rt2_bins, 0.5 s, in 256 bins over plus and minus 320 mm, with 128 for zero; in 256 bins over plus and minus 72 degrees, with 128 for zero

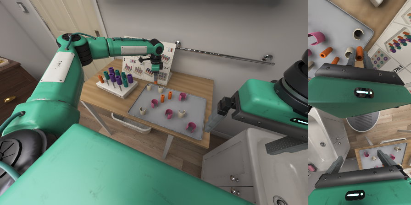R 269 -105 347, 0 1 -100, 0 100 1, 110. L 685 248 103, 0 0 -100, 94 34 0, 23. Camera 126 30 559, 58 24 -77, 38 -92 0

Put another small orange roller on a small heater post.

0 128 128 128 128 128 128 0 113 163 152 128 128 128 211
